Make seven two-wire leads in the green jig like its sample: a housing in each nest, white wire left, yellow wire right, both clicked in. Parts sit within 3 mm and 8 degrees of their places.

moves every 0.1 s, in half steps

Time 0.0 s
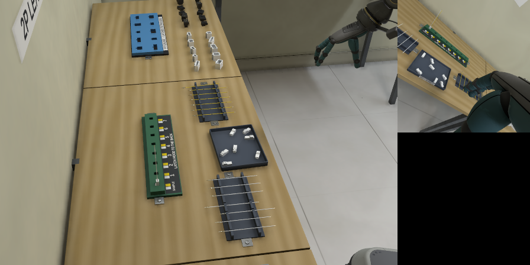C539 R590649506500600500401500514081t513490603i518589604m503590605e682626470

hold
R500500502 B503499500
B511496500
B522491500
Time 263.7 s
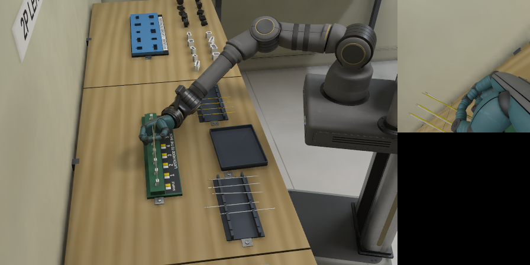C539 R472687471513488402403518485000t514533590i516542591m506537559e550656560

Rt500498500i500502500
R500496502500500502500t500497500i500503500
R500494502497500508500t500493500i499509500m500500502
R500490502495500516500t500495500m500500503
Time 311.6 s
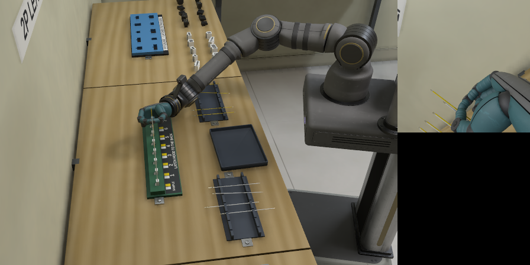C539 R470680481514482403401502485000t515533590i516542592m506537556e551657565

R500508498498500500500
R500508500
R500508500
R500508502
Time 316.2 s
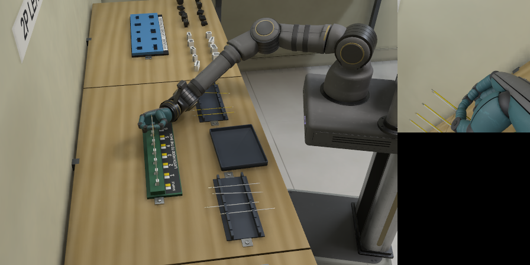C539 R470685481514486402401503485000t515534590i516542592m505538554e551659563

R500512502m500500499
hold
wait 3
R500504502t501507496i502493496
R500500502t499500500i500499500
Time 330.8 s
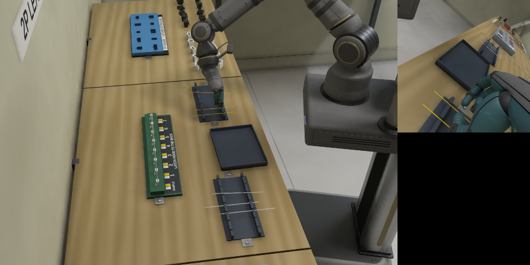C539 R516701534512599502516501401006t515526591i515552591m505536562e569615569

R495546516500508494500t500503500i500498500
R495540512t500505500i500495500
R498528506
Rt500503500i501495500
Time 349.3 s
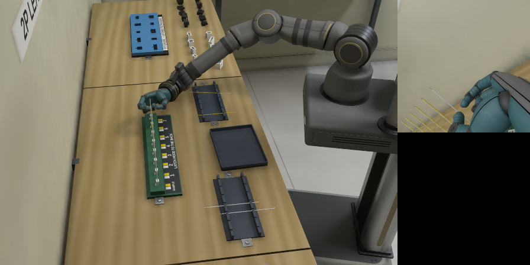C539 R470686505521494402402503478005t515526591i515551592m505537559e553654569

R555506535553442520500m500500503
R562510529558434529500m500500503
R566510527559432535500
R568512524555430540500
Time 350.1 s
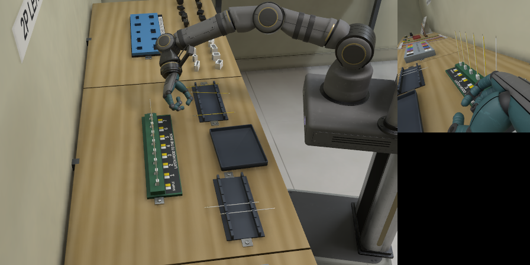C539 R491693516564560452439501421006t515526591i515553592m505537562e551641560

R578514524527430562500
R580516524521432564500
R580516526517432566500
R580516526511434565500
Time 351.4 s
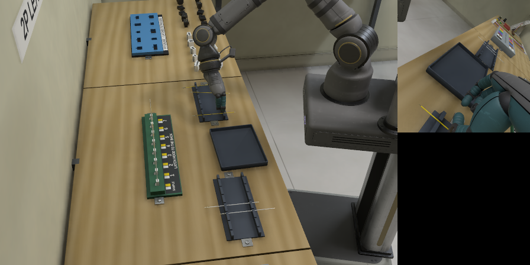C539 R517700526512599502516501401006t515526591i515553592m505537562e569612564

R500508504498502500500
R497520510498504498500
R497536516500506496500
R495546518500506496500t500503500i500497500e480524502
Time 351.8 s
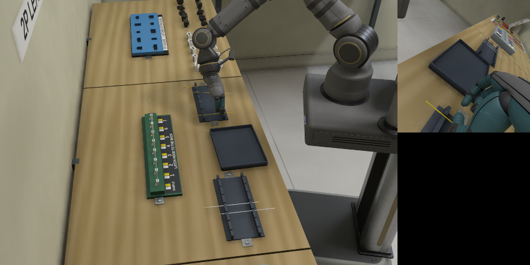C539 R517704527513599502513500401006t515526591i515553592m505537562e568614565

R495540512500504496500t500505500i501495500
R497526508i501495500
R500512502t500503500i501495500
Rt500503500i500495500
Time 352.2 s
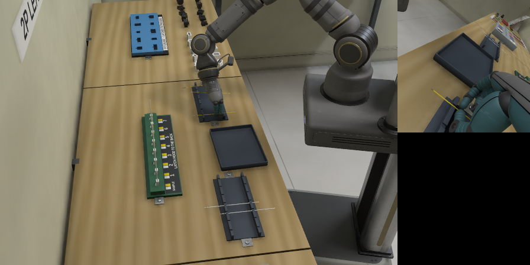C539 R516708529514599501512500401000t515531591i516547592m505537562e565617565

Ri500495500
Rt500503500i500496499
Rt500504500
Rt500500499
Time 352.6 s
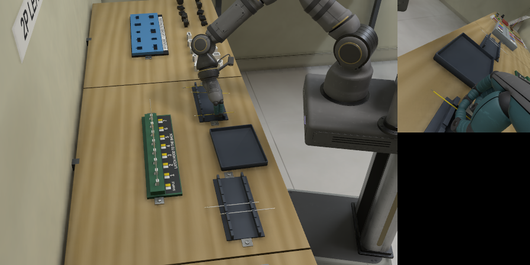C539 R516708529514599502512500401000t515534591i516543592m505537562e565617565

R500500502t500501498i501497498
Rt500502497i501496497m500500497
Rt500503498
R500498500t500504498
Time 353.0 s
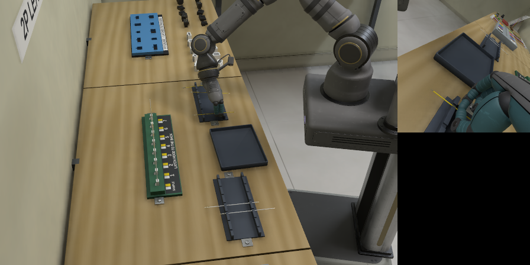C539 R516708529514599502512500401000t515533590i516542591m506537559e565617565

R500488500i500496498m500500497
R498474500
R492454497500506494500
R484440495501512488500i501496498m500500497
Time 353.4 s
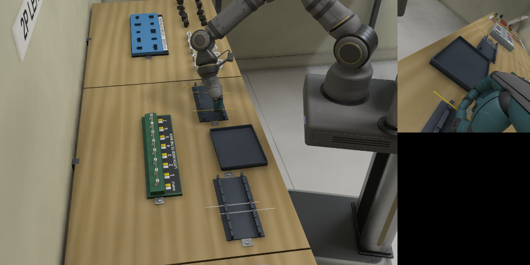C539 R516704528516599501510500401000t515533590i516542591m506537557e566615565

R467440487502526472500
R451448482501540458500
R436460477496552446500m500500498
R430468476493558441500
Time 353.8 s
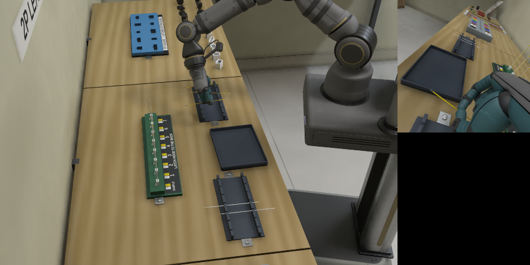C539 R508694525539592494487500401000t515533590i517542591m506537554e562619562

R428472474487562439500
R430474474483562438500
R430474476477562440500
R430474478470562443500
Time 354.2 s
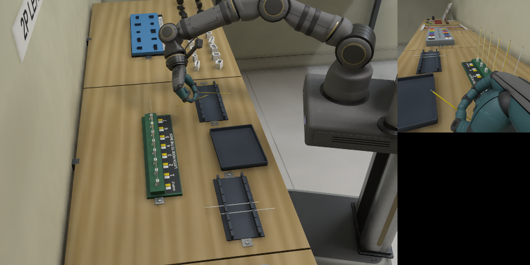C539 R496689520562571467452501412000t515533590i517542591m506537553e553634559

R431474478464564447500
R433474479460564451500
R435474479455564454500
R435474479453564458500
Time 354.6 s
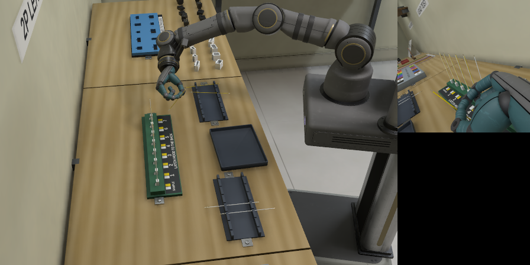C539 R485684515560540430424501436000t515533590i517542591m506537553e551644561

R438476477449564462500
R438478475445564465500
R441486461444562473500
R444494447446558478500
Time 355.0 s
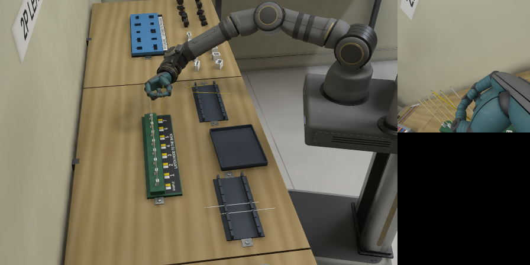C539 R473679509533503406406502467000t515533590i517542591m506537553e553646567

R456498448457546485500
R471500462471534490500
R486500479484520497500
hold
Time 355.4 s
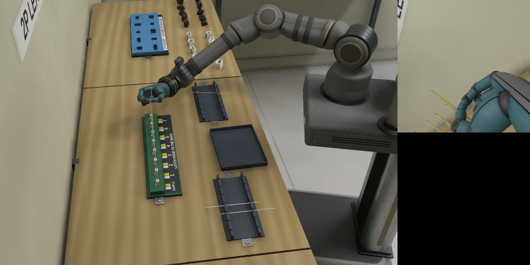C539 R468679503515485402401503484000t515533590i517542591m506537553e553650569

hold
R500498500
hold
Rt501504498m500501499
hold
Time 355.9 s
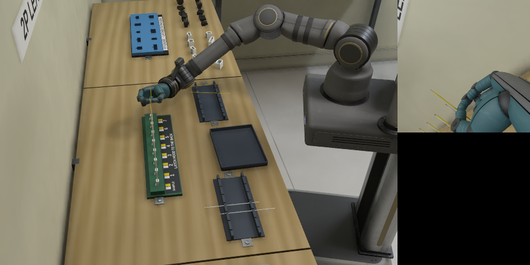C539 R467679502514485402401503485000t515533590i517542591m506538553e553651569

hold
R498504494502500496500
R497510490502500494500
R497512490
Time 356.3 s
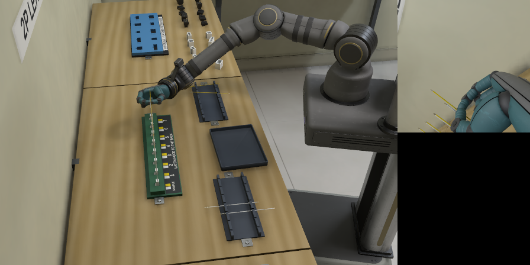C539 R467680501514485402401505485000t515533590i517542591m506538552e553650568

R498512494
R500508498
R500508500
R500508500
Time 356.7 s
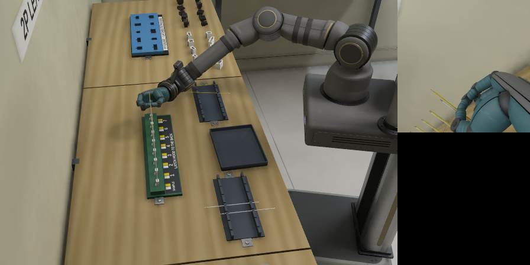C539 R467681500514485402401505485000t515533590i517542591m506538552e553652568

R500510500
hold
hold
hold
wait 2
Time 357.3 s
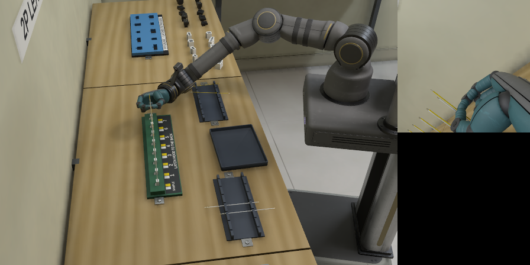C539 R467683500514485402401505485000t515533590i517542591m506538552e552653567

R500500502t502508496i501493495m500500501
R500502502t503513493i502489492
R500504502t503515491i503487490
R502506500
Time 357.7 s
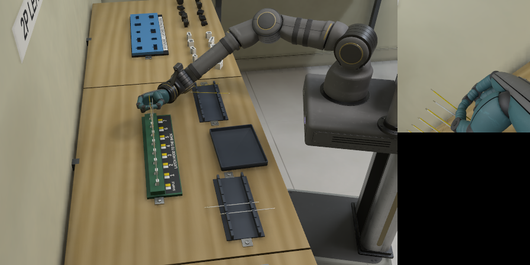C539 R467683500514485402401505485000t515533590i516542591m506538553e552653567

R502506500
R502506500
R500510500
R500514500
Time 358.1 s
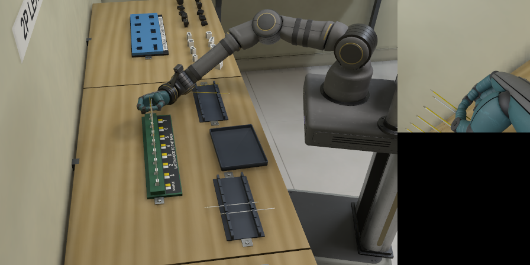C539 R467684500514485402401505485000t515533590i516542591m506538553e552654567

R500516500
R500518502
R500516502
hold
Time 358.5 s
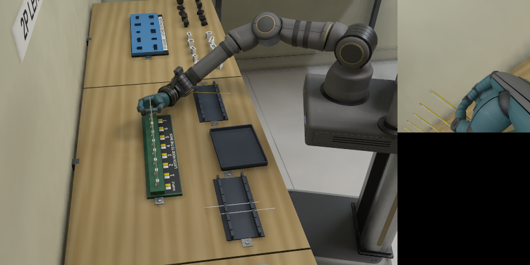C539 R467686500514485402401505485000t515533590i516542591m506538553e552655566

hold
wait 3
R500504500t501508496i501493496
R500500500t499500500i500499500
Rt500499500i500501500
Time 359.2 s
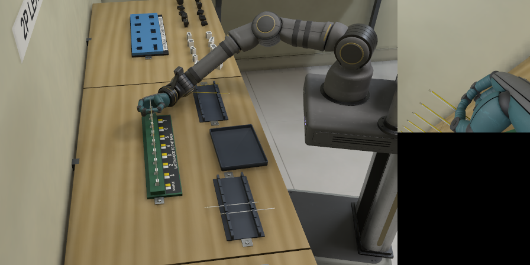C539 R467686500514486402401505485000t516533591i517542592m506538553e552655567

R502498504t500498500i499502500
R511496515502498500500t500497500i499503500
R528494522504494502500t500495500i499507500m500499502
R569496514516482505500t500494500i499509500m500499505
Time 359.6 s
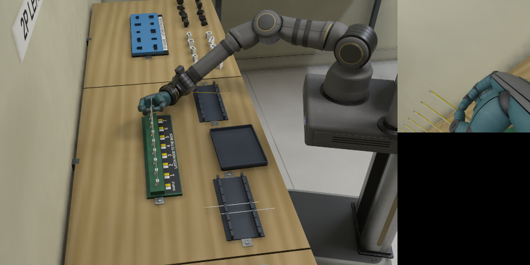C539 R469686502515487402401505484000t515530591i516545592m506538554e553654568

R607500494529468508500t499496500m500500504
R616506457545452516500m500500505
R602510424554440522500m500500505
R580512398558432531500
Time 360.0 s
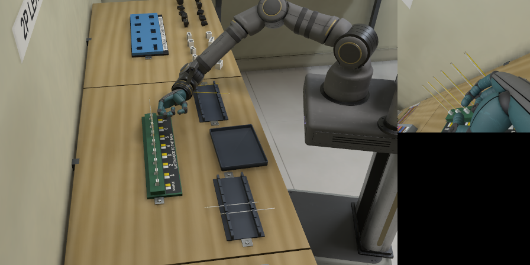C539 R485687499533505406406504467006t515526591i515552592m506537559e555641570

R569512387557430537500
R565512385555430542500
R564512383550432546500
R566512383546432552500
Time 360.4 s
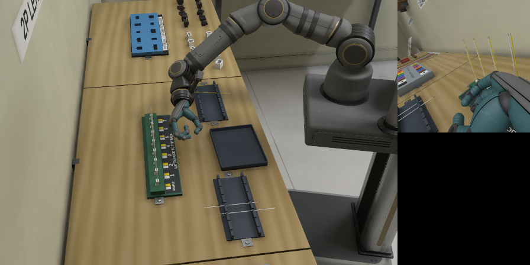C539 R499691478563548439429502429006t514526591i515553592m506537562e551634552

R568512383540434555500
R569512385533434559500
R569514385527434562500
R571514385521434564500
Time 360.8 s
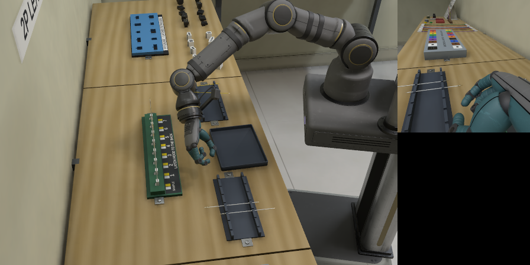C539 R510695459558578477461502408006t514526591i515553592m506537562e552631534

R573514387513434565500
R573514391507436565500
R570516399501440562500
R557512420498452550500
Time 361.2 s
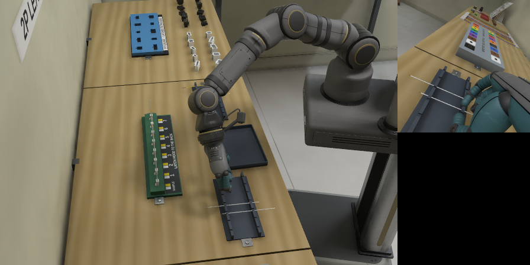C539 R521698441528596500499500400006t514526591i515553592m506537562e557628520

R540508445497466536500
R520504472498480520500
hold
hold
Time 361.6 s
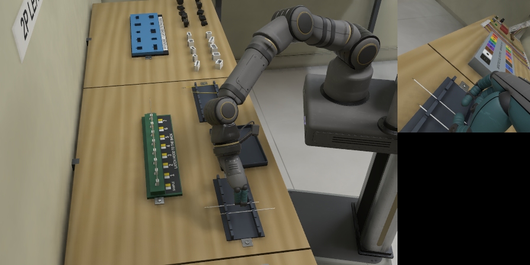C539 R526700433511599502515501401006t514526591i515553592m506537562e560627516

hold
hold
R504500504t500506500i500495500
R507504509
R511506511i500495500
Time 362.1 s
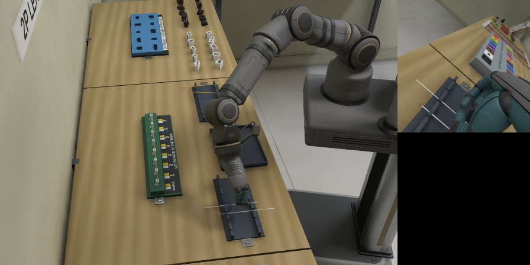C539 R527700434511599502515501401000t514531591i515549592m506537562e560627516

R511508513t500503500i501495500
R511508513498500500500t500502500i501495500
R511510513t500503499i501495499
R511508511t500504499
